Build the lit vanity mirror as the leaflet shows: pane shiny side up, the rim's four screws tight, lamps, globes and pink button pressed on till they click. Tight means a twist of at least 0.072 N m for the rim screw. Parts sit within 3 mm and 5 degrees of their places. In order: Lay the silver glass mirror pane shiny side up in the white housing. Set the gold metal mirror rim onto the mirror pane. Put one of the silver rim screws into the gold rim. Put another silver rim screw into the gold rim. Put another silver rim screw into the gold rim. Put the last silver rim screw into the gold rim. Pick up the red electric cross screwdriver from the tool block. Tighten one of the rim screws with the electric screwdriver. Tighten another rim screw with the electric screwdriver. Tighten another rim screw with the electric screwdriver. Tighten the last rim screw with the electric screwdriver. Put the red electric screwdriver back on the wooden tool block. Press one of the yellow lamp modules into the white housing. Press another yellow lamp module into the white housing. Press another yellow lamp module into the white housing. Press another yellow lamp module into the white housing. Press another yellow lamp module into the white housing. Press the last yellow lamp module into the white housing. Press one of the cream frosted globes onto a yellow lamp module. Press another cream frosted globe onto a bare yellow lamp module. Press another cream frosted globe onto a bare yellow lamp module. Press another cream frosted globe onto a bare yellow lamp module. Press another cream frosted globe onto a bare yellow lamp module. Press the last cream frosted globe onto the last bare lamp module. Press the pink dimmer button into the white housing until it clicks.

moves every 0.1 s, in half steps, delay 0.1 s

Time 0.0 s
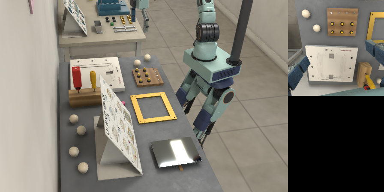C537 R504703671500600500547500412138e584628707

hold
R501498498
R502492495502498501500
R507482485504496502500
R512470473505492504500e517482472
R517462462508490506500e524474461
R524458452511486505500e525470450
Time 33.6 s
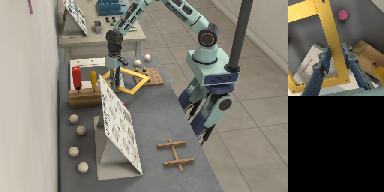C537 R470763617500600499457500410029e527651669

R441496556502464500500e482538530
R441496556502464500500
R441496556502464500500
R440496554502464500500
R442496554502464500500
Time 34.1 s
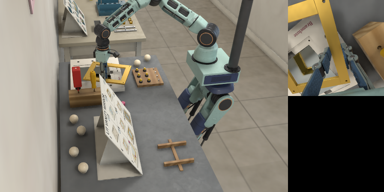C537 R453763632500600499491499400029e522662676

R444500552502464500500
R451504545502468502500
R467516530504480503500
R484524516
R493516503
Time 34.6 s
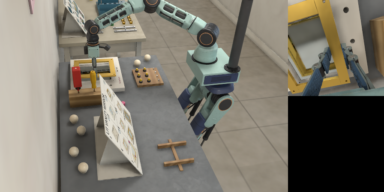C537 R441765643501600499518499402029e518672677

R498502502502500500500
R500496500
hold
hold
R502498500504500501500
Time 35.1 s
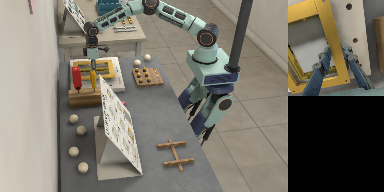C537 R440767643501600499518499402029e518672677

hold
R500496500
R500498500e501506506
R502508498500500498500e497514506
R506520499499500496500e494518501
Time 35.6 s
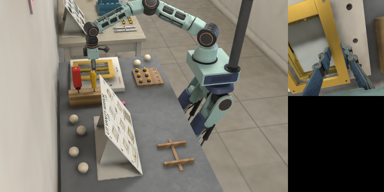C537 R440768643501600500518499402029e518674677

R504520499e494512497
R500512502e496508497
R495504503e497504495
R493502505e497506495
R495504503504500503500e499500496
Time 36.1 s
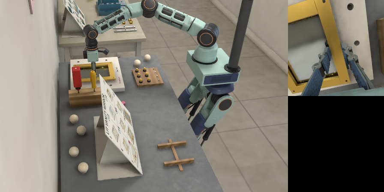C537 R440771644503600498518498402029e517677677

R500506500506500503500e503494496
R502506500506500503500e502494498
R502504498504500503500e502492498
Re502494498
hold
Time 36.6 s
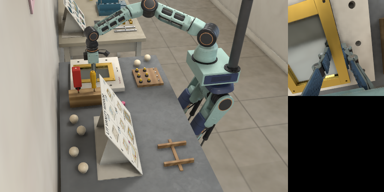C537 R440773644500600501518501402029e517676677

hold
R502498500
hold
R500500500500500500516
hold
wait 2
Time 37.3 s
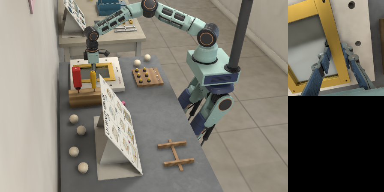C537 R440773644500600501518500402042e517676677

R500498500
R500486500
R502470500
R502456500
R500450500
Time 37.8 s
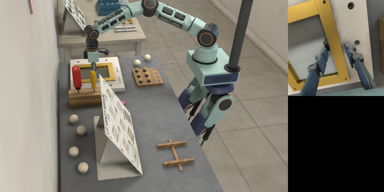C537 R440769644500600501518501402046e518673677

R498458500
R500472500
R500488500
R500496500
hold
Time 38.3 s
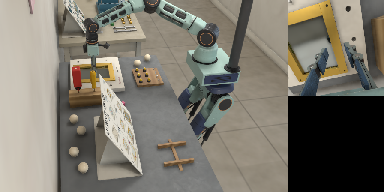C537 R440761644500600501518501402046e519670676

hold
hold
R521500511498494502477
R543500521497488506500
R570498534495482509500
R585498539493478509500e573442581
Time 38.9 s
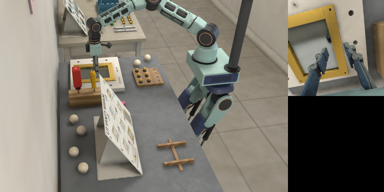C537 R446761646497600499524500403034e526662685

R595498542493476509500e583448583
R597500542493474509500
R597500542493474509500
R597500544493474509500e594466564
R597500544491474507500e598476563
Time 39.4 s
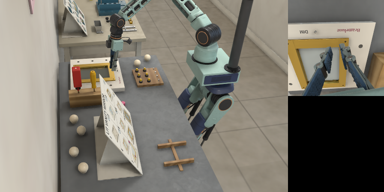C537 R472761658488599491546498411023e550648705

R598500547491474507500e602484559
R597500544493476509500e607490556
R595500544493476509500e612498553
R597502544493474509500e618510550
R597502542493474507500e623520546
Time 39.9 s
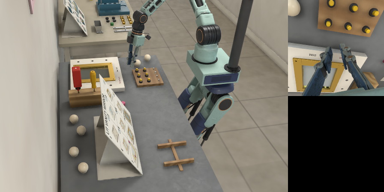C537 R498760671482596481566497425023e580646719

R599500543493474507500e631532543
R595500542491476509500
R589504541491476509500
R581510538493478507500
R553520524497486504500
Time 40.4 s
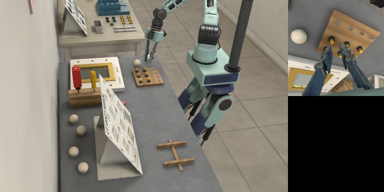C537 R523761682478593469582500442023e616657728

R527528512500494500500
R508522503
hold
R500500500
hold
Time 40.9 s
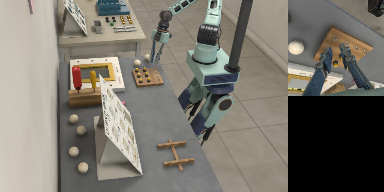C537 R529765685479592467584500446022e619659728

hold
R500520498
R501538496e484518516
R501542496e482520515
R501534496
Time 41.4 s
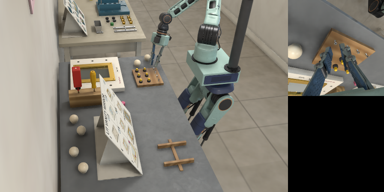C537 R529771684479592467584500446023e616662731

R500520498500500500500
hold
hold
R502498500500500500477
hold
R500500500
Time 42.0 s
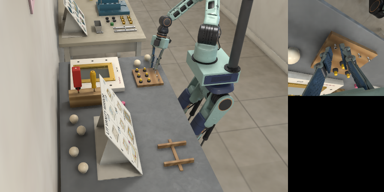C537 R529774684479592467584500446019e615663731

hold
hold
hold
hold
hold
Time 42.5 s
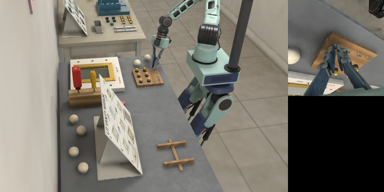C537 R529774684479592467584500446007e615663731

R500484500
R496466499500502500500
R482454499500510500500
R460454500500518500500
R427470501500522500500
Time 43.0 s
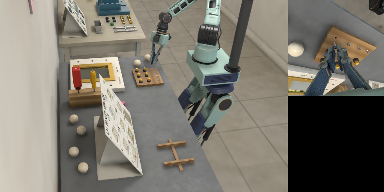C537 R525765684477592469580500440007e614657728

R401486500500522500500e415486504
R391496498500522500500
R391496500500524502500
R389494500499526504500
R391496500502524502500e409494485
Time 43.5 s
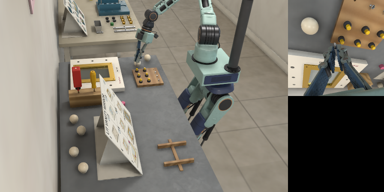C537 R497763683471592474565499424007e589654727

R391496502502524502500
R391496502500524502500
R393494500502524502500
R391494500502526502500e416506467
R391494502502526502500e420512468
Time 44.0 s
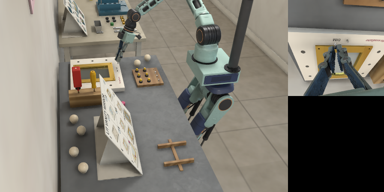C537 R467762683466592481547499412007e564656720

R393496502502524502500e420518466
R391496502502524502500
R391496502502524502500
R393496502502524502500
R391496502502524502500e422540452
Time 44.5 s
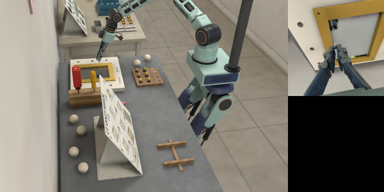C537 R437761683463592489526499404007e542663710

R393498500502524502500e425546449
R393498502502526502500e424552440
R396500503502524502500
R407504503502522502500
R437518503502514502500
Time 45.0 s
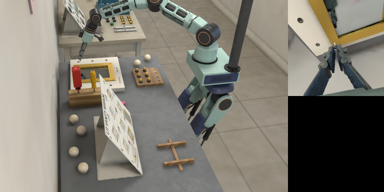C537 R409760682462593497505499400007e522679692

R469526504502508502500
R489520506
R497508504
hold
hold
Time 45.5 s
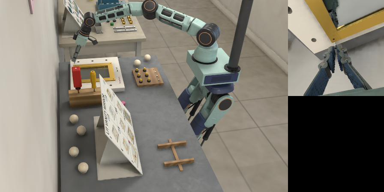C537 R405764682461592499502500400007e519683689

hold
R500504500
R500508500
R500512500
R502512500
R502512500
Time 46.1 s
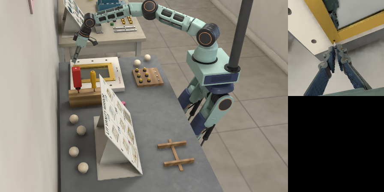C537 R405766682461592499502500400007e519684689

R500510502
R500512502
R500512500
R500510500
R500510500
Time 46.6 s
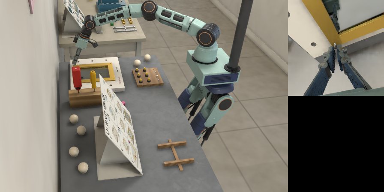C537 R405769682461592499502500400007e518686689

R500512500
R500510500
hold
hold
hold
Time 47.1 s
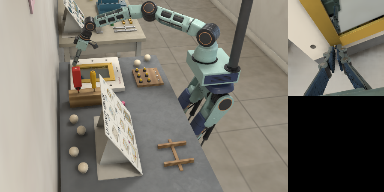C537 R406770682461592499502500400000e518686689

hold
hold
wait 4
R498502500500500500515
hold
hold
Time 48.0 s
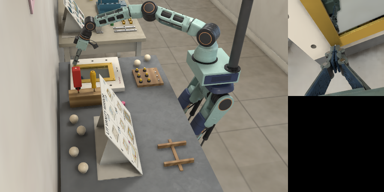C537 R406770683461592499502500400009e518687689

hold
hold
hold
hold
hold
hold
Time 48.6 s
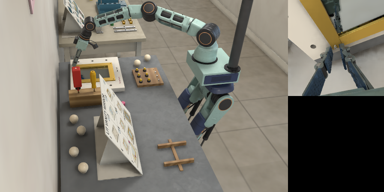C537 R405771682461592499502500400021e518687689

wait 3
R500480500500496500500
R504462499500492500503
R529458498502484500503
R557468494502476498503
R586482492503470496500
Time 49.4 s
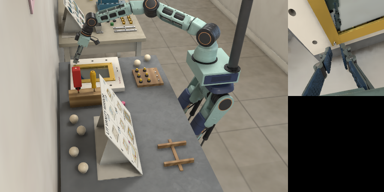C537 R411763682462592496513501401024e523678694

R602492491501466496500e569444569
R607498489501466496500e571454565
R609498490501466496500e571460557
R609498488501466496500e569464551
R611500490501466494500e570470547
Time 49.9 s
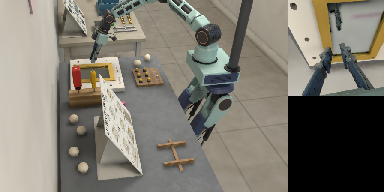C537 R440762680466593487543503410024e543664711

R609500490501466494500e569476542
R607500489501468496500e569480536
R609498490501466496500e570482534
R609498490501466494500e570486532
R609498490501466494500e570490531
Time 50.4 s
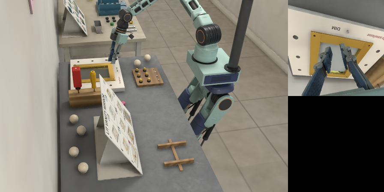C537 R470761677474594480568503427024e562657720

R609500490501466494500e571492527
R611500490501466496500e571492523
R611500490501466496500e574494521
R609498490501466496500e572498519
R607498489501466494500e571500514
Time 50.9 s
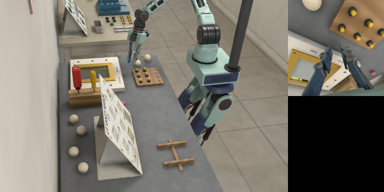C537 R499761675483595475587503451024e582654726

R607498489501466494500e571500510
R607498489501468496500e572502506
R604502491501468496500e570504506
R590506493501470496500e558508504
R559518495501480496500e529510506
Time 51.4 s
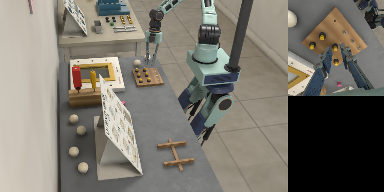C537 R527761673493596473598501479024e602653727

R529526496e503512507
R508520499500498498500
hold
hold
R500500500
hold
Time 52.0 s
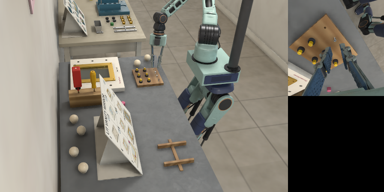C537 R531765673495596473598500482024e602655728

hold
R500514500
R500528500
R502532500
R502530500
R500524500
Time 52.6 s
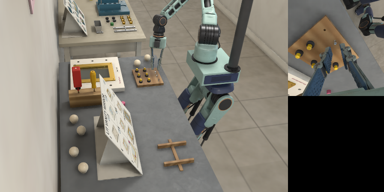C537 R531770673495596473598500482024e599657730

R500520500
R500512502
hold
R500500500
R500500500500500500476
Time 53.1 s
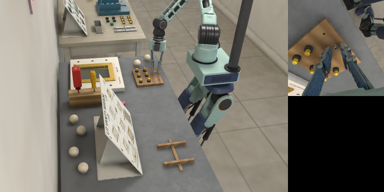C537 R531774673495596473598500482024e597658730

hold
hold
hold
hold
hold
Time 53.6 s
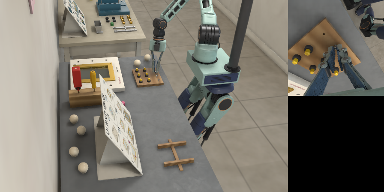C537 R531774673495596473598500482008e597658730

hold
hold
R500482500
R498462498500502500500
R492442497500510500500e527476484
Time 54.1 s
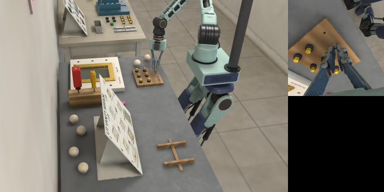C537 R531770673495596473598500481007e599656729

R479436493500518500500
R444454484500522500500
R409480475498524500500
R391496470498524500500e397496489
R391498470500524500500e399500485
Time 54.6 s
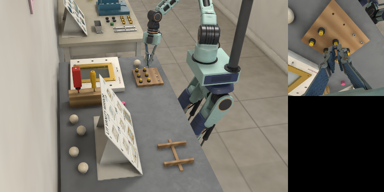C537 R514760667491596474593499463007e587650724

R393498470500524502500
R393498470499524504500
R393498470501524504500
R393498470502524502500e414508463
R391498470500524502500e416516464
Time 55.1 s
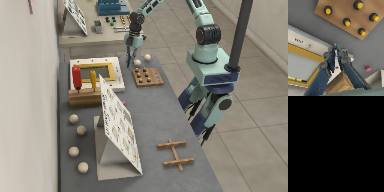C537 R485760659485596477582499443007e561652716

R393498470500524502500e421516460
R395498470502524502500e425518457
R395500471502524502500
R393498472500524502500
R391498472500524502500
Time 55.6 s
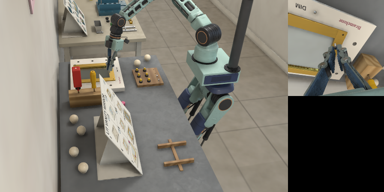C537 R456760650481596481568499426007e540658703

R395500472501524504500e433532444
R393500470501524504500e434540440
R391498472502524502500e435546432
R393500472502524502500e438550424
R397502473502524502500
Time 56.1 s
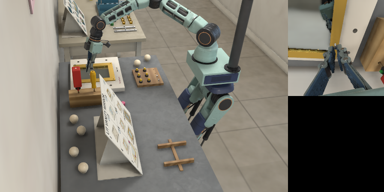C537 R427760642478596486550499413007e522671685

R408506476501522504500
R438520485501514504500
R469530493500506502500
R488522500500504502500
hold
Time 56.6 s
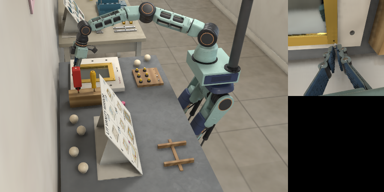C537 R413764637475596489540499408007e513682671

hold
hold
hold
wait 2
R500506500
R500510500
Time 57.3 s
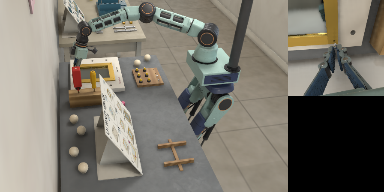C537 R413765637475596489540500408007e514682671

R500512502
R500510502
R500510500
R500512500
R500512500
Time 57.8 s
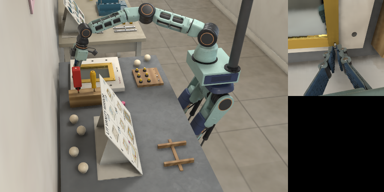C537 R413768638475596489540500408007e513683672

R500512500
R500512500
R500512500
R500512500
R500510500
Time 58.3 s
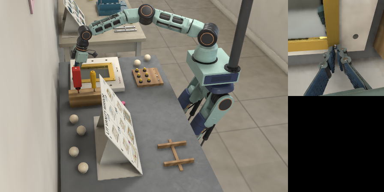C537 R413771638475596489540500408007e513685671

hold
hold
R500500500500498500514
hold
R500498500500500500500
